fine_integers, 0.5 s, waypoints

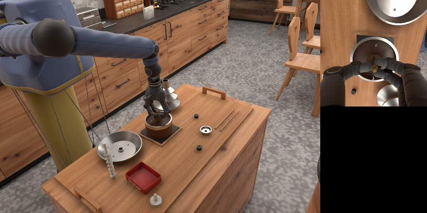R 703 29 122, 1 0 -100, -99 14 -1, 4, tips 0 -17 158, 15 11 160, -15 9 160. Base. Camera 1296 -820 863, -47 69 -55, 85 51 -8
70266,2929,12187,-20518,23676,-23,428,0,-1652,15845,1517,1139,16042,-1517,912,15969,0,0,0

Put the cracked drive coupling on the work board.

73189,21,17187,-20636,23641,-40,135,0,-1479,15748,1517,937,15932,-1517,843,16036,-10,-3,-5
